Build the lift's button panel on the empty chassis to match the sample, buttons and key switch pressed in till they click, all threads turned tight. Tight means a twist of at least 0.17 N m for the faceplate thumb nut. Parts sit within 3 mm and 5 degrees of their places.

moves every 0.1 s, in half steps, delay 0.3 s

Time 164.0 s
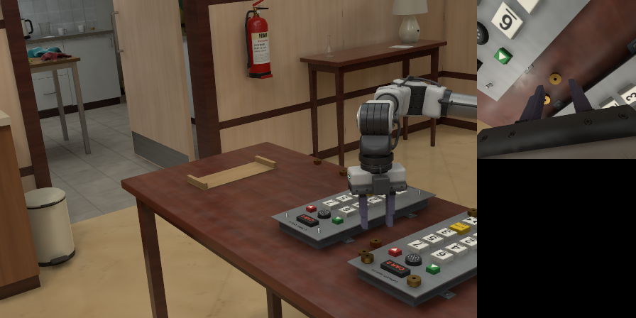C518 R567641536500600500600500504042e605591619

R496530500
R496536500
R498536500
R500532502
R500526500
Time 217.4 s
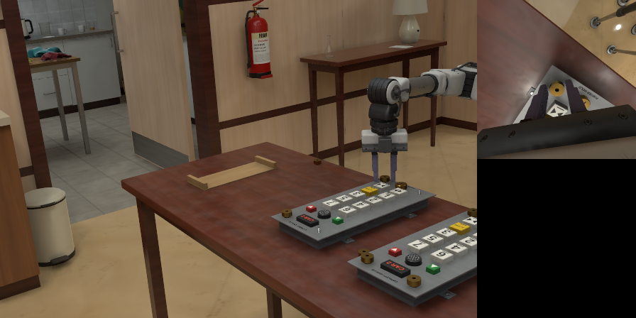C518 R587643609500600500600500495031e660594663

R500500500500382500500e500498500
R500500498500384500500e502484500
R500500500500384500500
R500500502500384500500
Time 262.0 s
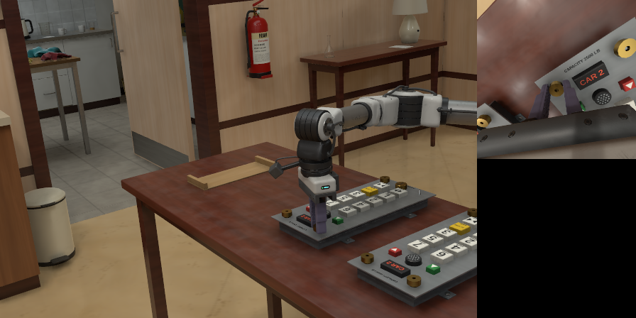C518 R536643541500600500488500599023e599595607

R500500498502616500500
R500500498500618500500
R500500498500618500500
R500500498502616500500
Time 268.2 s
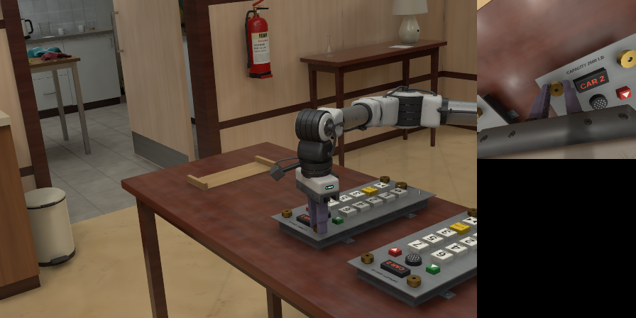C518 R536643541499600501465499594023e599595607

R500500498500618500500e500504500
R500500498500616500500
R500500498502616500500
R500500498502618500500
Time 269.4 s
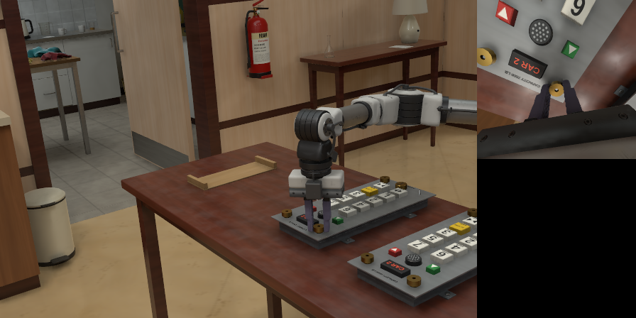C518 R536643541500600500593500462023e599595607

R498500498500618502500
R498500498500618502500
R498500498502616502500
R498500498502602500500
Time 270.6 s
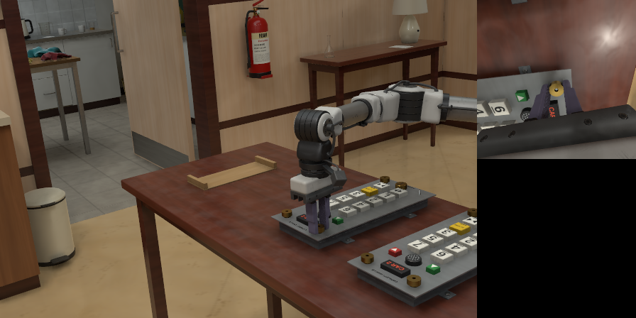C518 R536643541500600500421500438023e599592607

hold
R500500500500500500510
R500500500500500500508
hold
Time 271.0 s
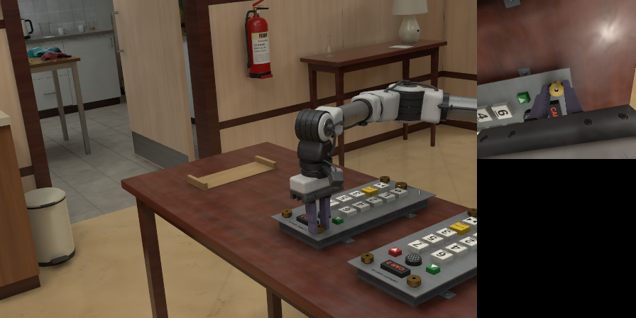C518 R536643541500600500418500443023e599592607

hold
hold
hold
R500486500
R500460500e502488498
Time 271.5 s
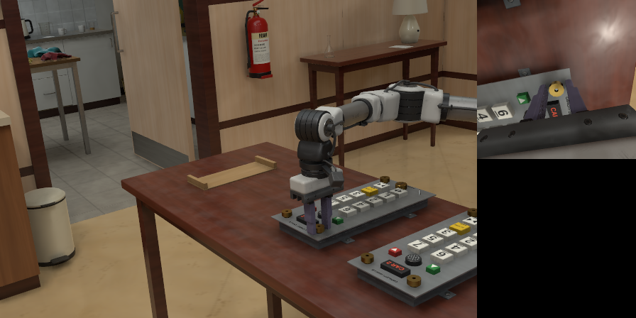C518 R536643541500600500418500443031e599592607

R502442522500488500510
R507442558500470500500
R512458593500454500500
R516480613500442500500
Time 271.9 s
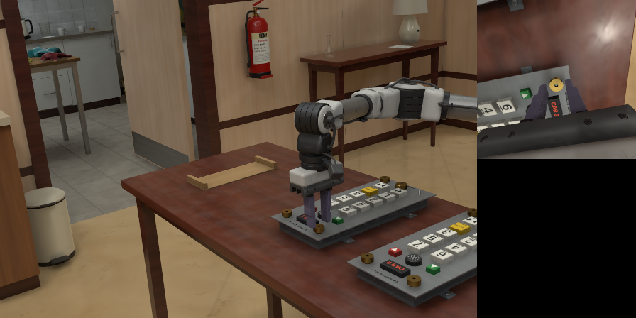C518 R536637541500600500419500442031e599590607

R518496623500436498500
R519502625500434498500
R517502625500436500500
R517500625500436500500
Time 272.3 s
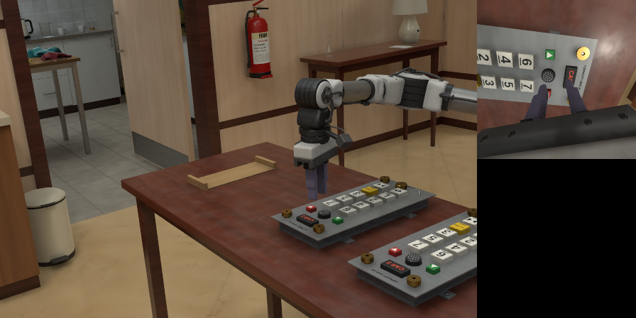C518 R539630562499600500445500417032e605587619

R519500625500434500500
R517500625500434500500e557486553
R517500625500436500500
R517498625500436500500
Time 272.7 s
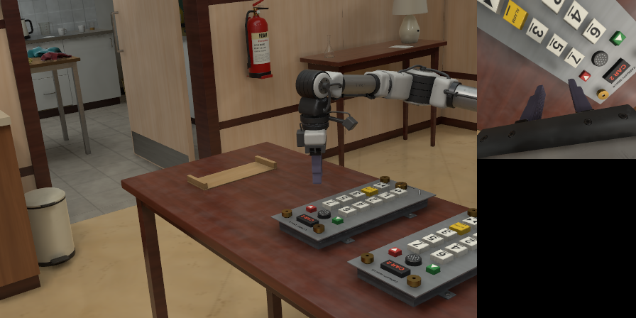C518 R542630589500600500490500401041e617589635

R517500625500434500500
R517500625500434500500
R519500625500434500500
R517500625500434500500
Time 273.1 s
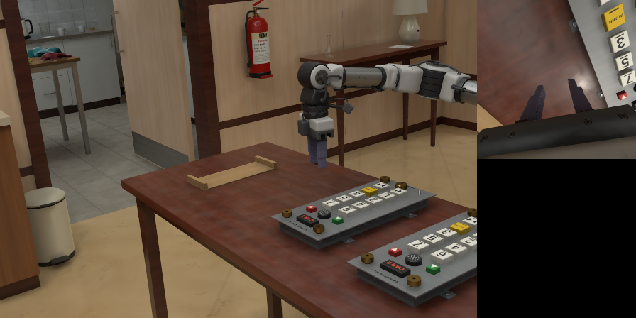C518 R545630617500600500537500407041e629588646

R517500625500434500500
R517502625500434500500
R516502623500436500500
R516500623500436500500
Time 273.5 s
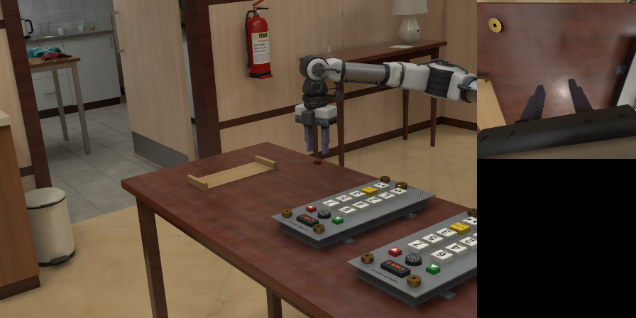C518 R548630644500600500577500436041e637589652

R515510607502442500500
R511530581502456502500
R506544550500472502500
R502550522500488500500
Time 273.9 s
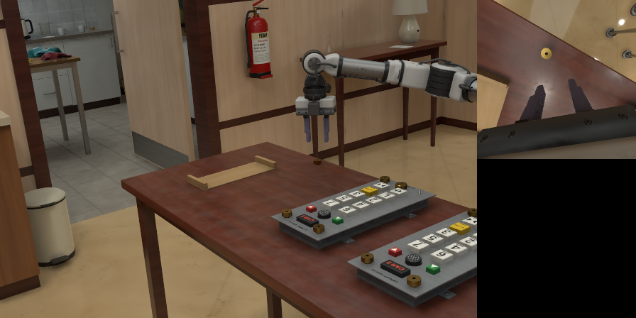C518 R551630671500600499597500478041e639589654

R499538506502496500500
R500520500
hold
hold
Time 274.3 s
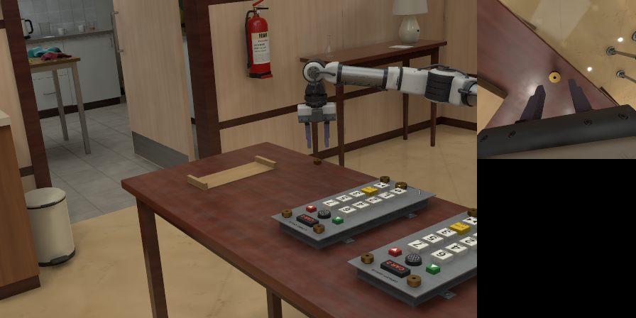C518 R552640680500600500600500495041e639593654

hold
hold
R496522500500504500500
R492546501500506500500
R494552501
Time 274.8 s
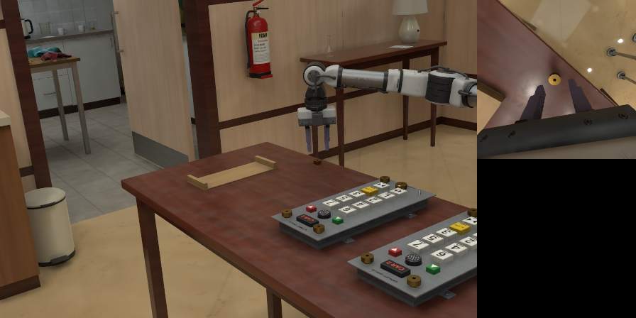C518 R553641680500600500600500495041e639594655

R498540500500502500500
R500522500
hold
hold
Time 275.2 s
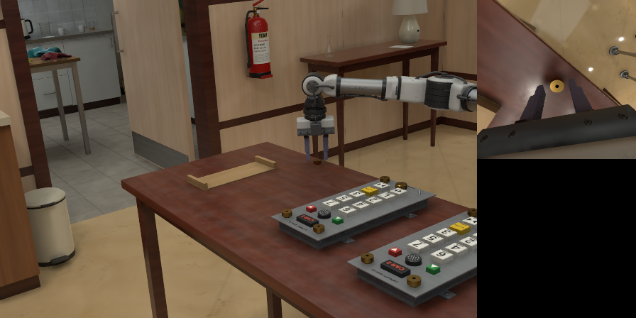C518 R551649681500600500600500493041e638598654

R500498500500500500475
hold
hold
hold
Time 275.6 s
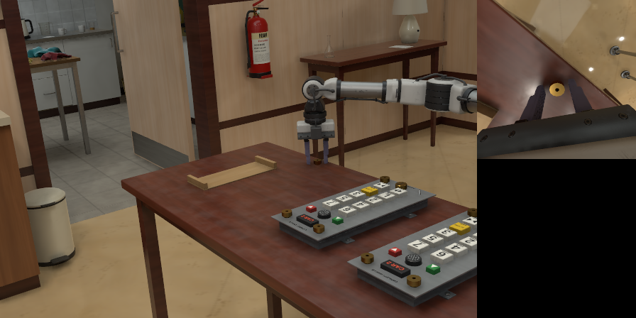C518 R551651680500600500600500492041e639599655

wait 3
R500500502500500500504
hold
R500500500
hold
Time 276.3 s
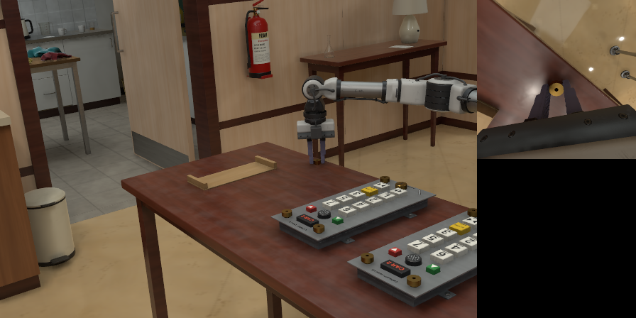C518 R551651681500600500600500492023e639599654

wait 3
R500472500
R500442498
R503412492500494500500
R510400479500486500500
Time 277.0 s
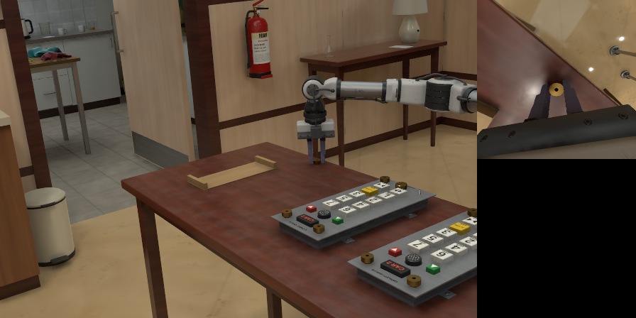C518 R551651681500600500600500492023e639599654

R529428443500464500500
R548468408500440500500
R557492391500428500500
R559498387498424498500e566488523
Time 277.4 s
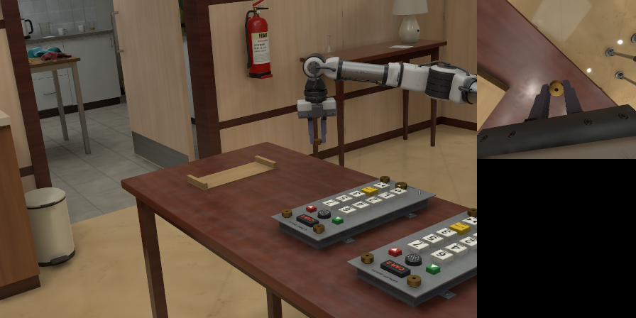C518 R553632677499600501600501500023e639591654

R561502385498424498500e558488517
R561502385498426498500
R559500385498426498500e537494509
R559500385498424498500e530476503
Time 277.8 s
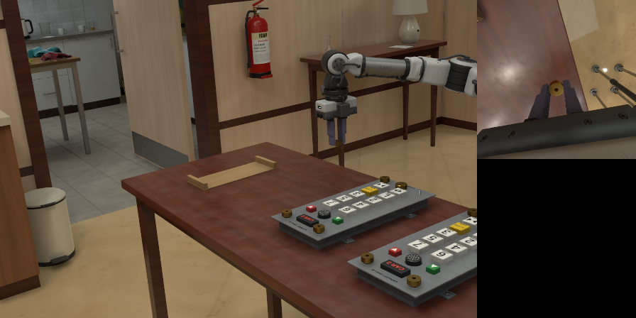C518 R565630654499600501586500551023e654588660

R561500385498424498500e522482502
R561502387498426498500e510496501
R559502385498424498500e496508500
R559502385498424498500
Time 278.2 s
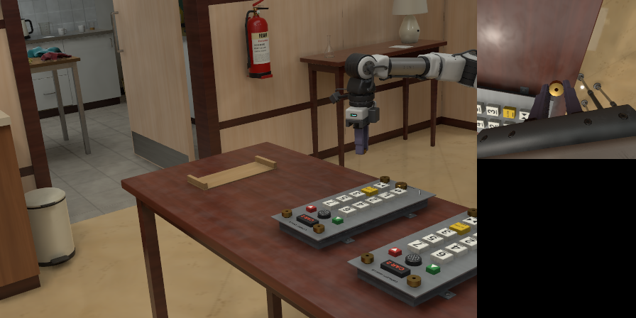C518 R579630630499600501546499589023e663585662

R559500385498424500500
R557502387498426500500
R552510397498434498500
R543520416498446498500
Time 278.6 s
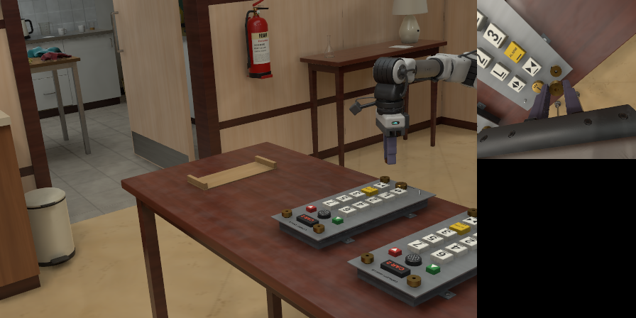C518 R592630606500600501492499600023e663585662

R526534448498466500500
R512542477500484500500
R503530494
R500510498
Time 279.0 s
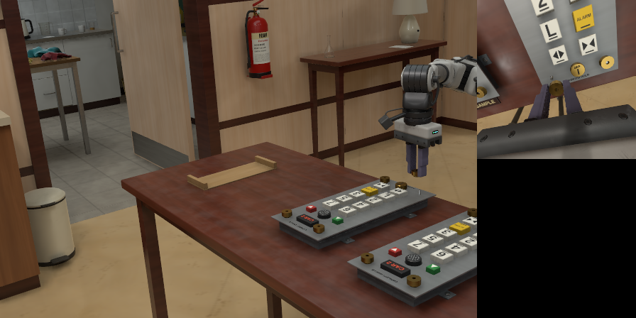C518 R603633586500600500450500586023e655588661

hold
hold
R498504502
R498510504
R498512504
